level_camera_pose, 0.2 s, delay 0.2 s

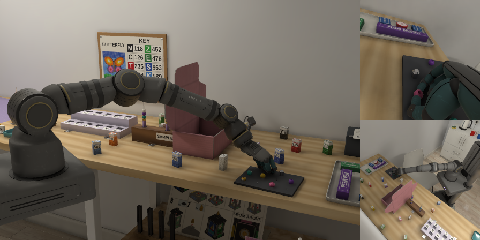R 268 491 1107, 37 91 20, 48 0 -88, 3, tips 14 27 90, 16 48 92, 5 37 55. Base. Camera 498, 0 28 96, 100 1 0
R567623527537591520548500412003t500500500i500500500m500500500 B500500500

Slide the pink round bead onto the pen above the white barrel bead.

R563613527537591520548500412000t500504498i501495498m500501497
